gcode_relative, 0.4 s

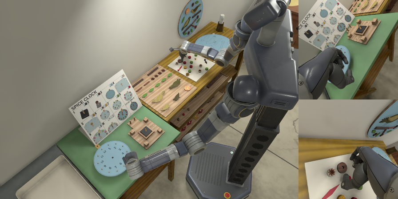R 472 -579 38, 0 0 -100, 33 -95 0, 30, tips 16 16 107, 16 78 107, 6 44 74, -10 40 66, -21 39 60. L 502 393 116, 0 0 -100, -59 81 0, 9, tips 17 -30 106, 18 -64 108, 6 -44 74, -10 -40 66, -21 -39 59. Base. Camera 204 840 1296, 24 -59 -77, -95 -30 -7

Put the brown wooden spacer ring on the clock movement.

T1 G91 G1 X2.8 Y-0.1 Z-26.5 A0.0 B0.0 C0.0 S29.8
T2 G91 G1 X0.0 Y0.0 Z0.0 A0.0 B0.0 C0.0 S8.5
